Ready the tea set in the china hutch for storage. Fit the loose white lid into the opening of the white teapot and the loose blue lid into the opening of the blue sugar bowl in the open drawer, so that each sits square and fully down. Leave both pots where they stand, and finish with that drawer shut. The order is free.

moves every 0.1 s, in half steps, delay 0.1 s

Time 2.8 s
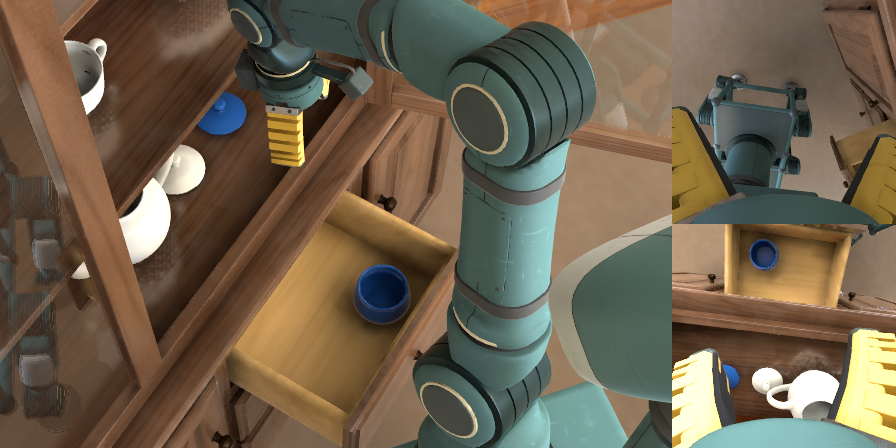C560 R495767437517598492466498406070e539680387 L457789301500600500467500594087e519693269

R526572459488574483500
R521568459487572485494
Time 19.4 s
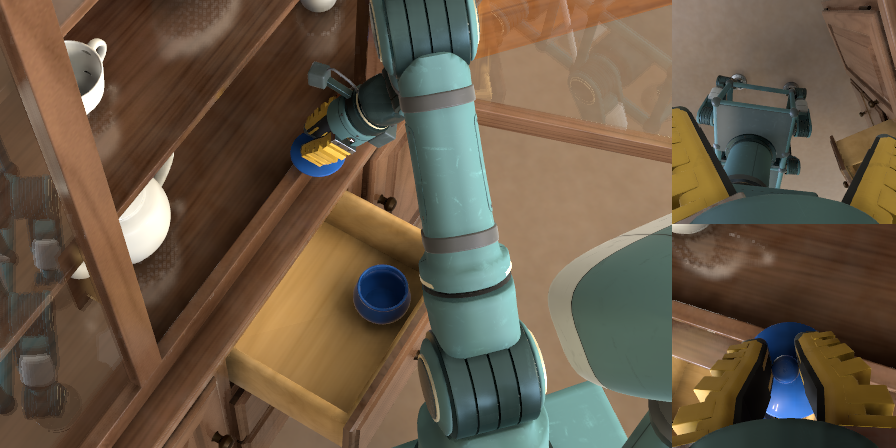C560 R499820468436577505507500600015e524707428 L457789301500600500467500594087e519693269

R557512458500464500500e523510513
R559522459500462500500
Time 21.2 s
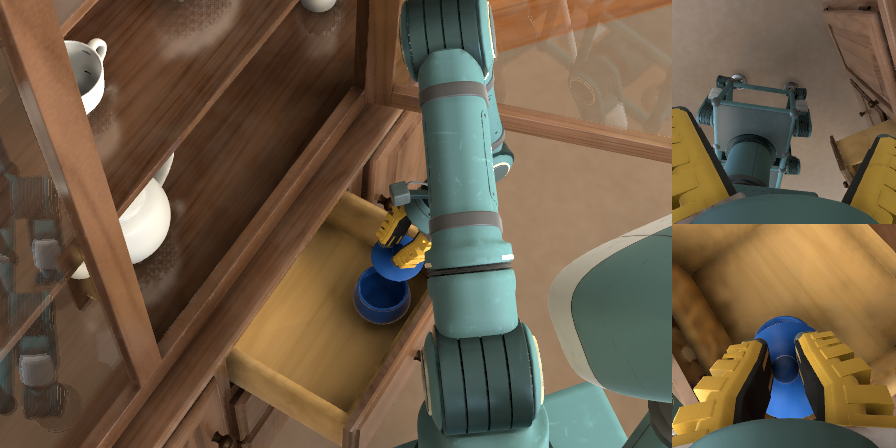C560 R526855445445577467449500586015e534736447 L457789301500600500467500594087e519693269

R481534480
R489538490
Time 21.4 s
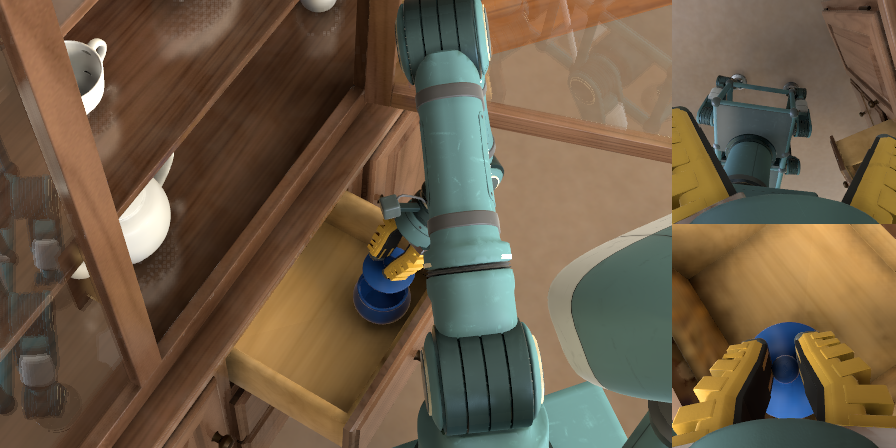C560 R523858442445577467449500586015e533738448 L457789301500600500467500594087e519693269

R495540496e510536511
R500536500
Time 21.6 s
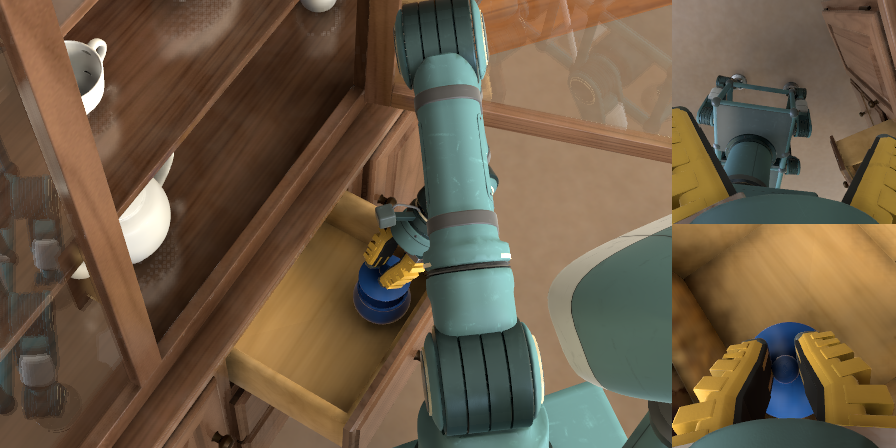C560 R522862441445577467449500586015e533741449 L457789301500600500467500594087e519693269

R503528499
R500520500
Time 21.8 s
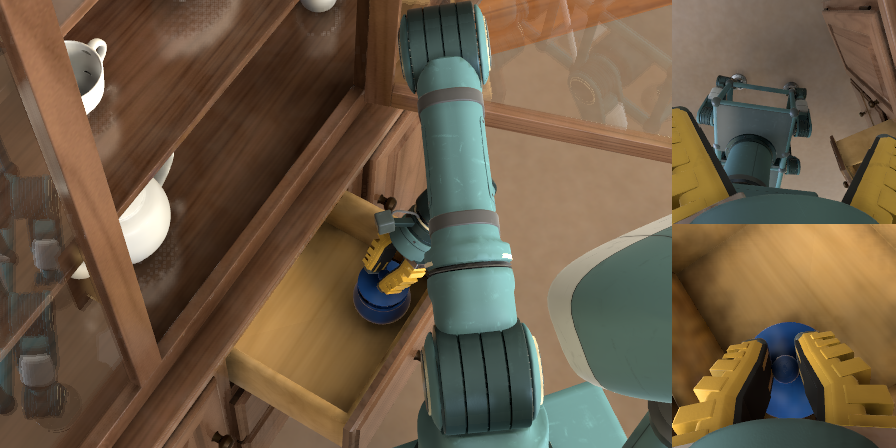C560 R523866441445577467449500586015e534745450 L457789301500600500467500594087e520694269

R500516500
R500516500
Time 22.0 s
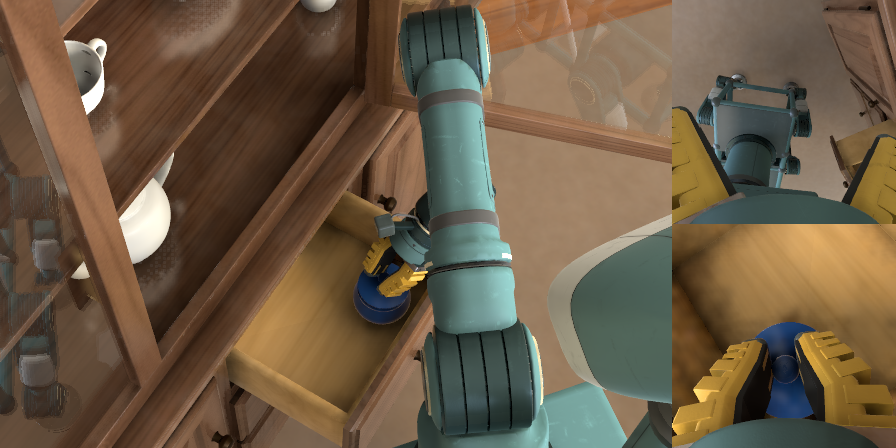C560 R523868441445577467449500586015e534748451 L457789301500600500467500594087e520694269

R500510500
hold
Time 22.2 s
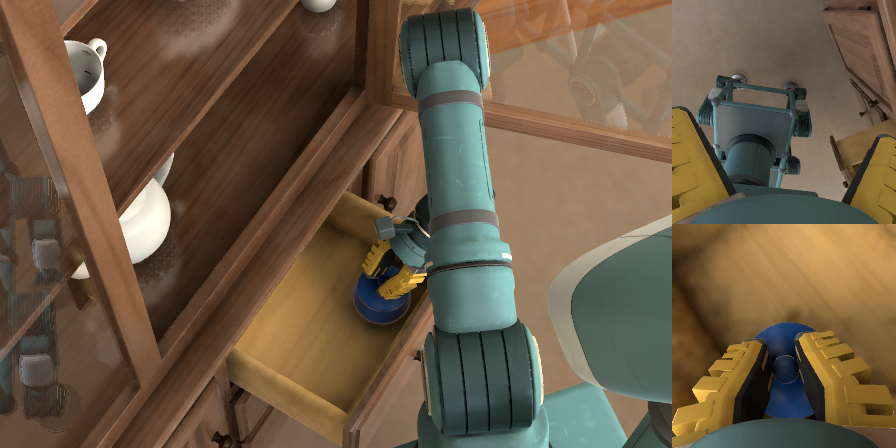C560 R522869441444576467449500586016e534749451 L457789301500600500467500594087e520694269

hold
R502504501500500500527
hold
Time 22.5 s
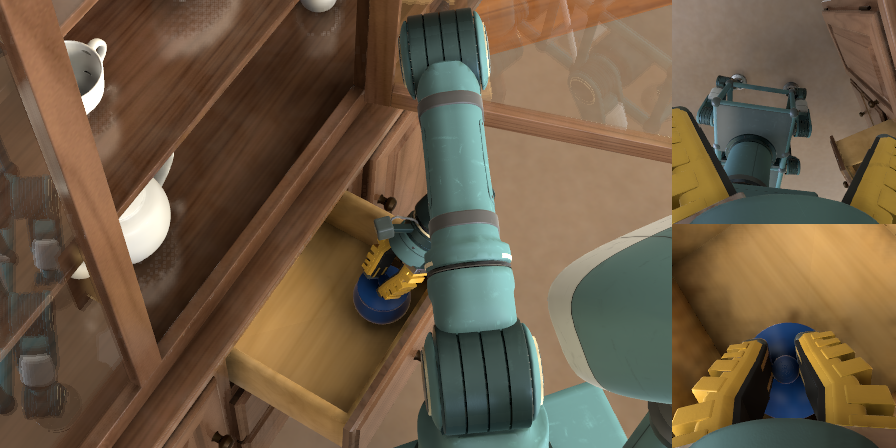C560 R522869441444576467449500586016e534749451 L457789301500600500467500594087e520694269

hold
hold
